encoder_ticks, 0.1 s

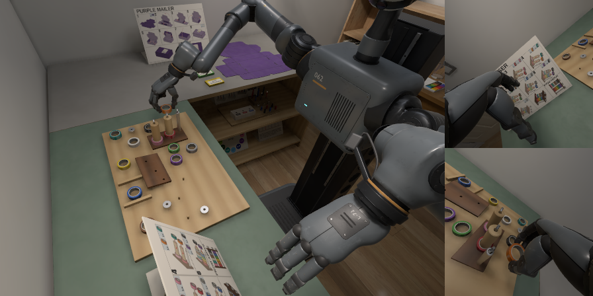R joints 92 106 -110 124 62 -39 56, 549 -383 112, 0 0 -100, 100 -6 0, 37, tips 17 19 124, 26 73 125, 6 72 124, -13 40 64. L joints 19 73 10 131 70 -96 41, 498 321 270, 0 0 -100, -100 0 0, 96, tips 17 13 122, 29 -106 123, 6 -107 125, -18 -107 121. Torso joints 573. Base. Camera 707 388 660, -34 -62 -71, -90 44 5
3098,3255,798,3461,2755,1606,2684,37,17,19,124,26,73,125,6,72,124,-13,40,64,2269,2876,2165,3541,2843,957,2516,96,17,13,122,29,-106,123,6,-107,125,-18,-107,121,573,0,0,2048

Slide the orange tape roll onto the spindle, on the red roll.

3204,3207,770,3503,2717,1430,2923,22,18,31,122,25,65,124,6,65,123,-13,40,61,2266,2875,2165,3542,2841,958,2516,96,17,13,122,29,-106,123,6,-107,125,-18,-107,121,574,0,0,2048
